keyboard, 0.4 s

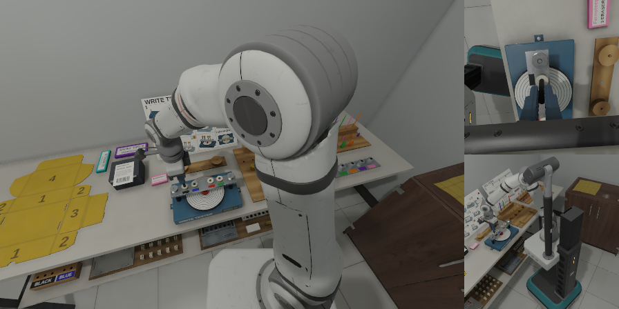R -177 519 363, 0 100 1, -27 -1 96, 8. Base. Camera 1544, 0 74 68, 100 0 0

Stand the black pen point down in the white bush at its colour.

> w1 z20
